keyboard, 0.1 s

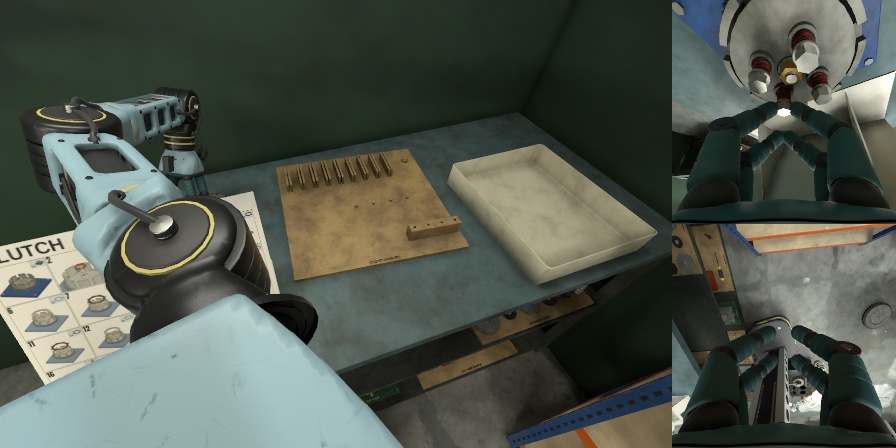R 461 366 -100, 0 100 0, 25 0 -97, 15, tips 19 -16 131, 19 15 131, -19 16 131, -19 -16 131. L -348 518 503, -11 88 -47, 97 0 -23, 10, tips 19 13 131, 19 -13 131, -19 -6 131, -19 6 130. Base. Head 58 49. Camera 639, 0 75 66, 100 0 0

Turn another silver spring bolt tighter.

L> e3 x10
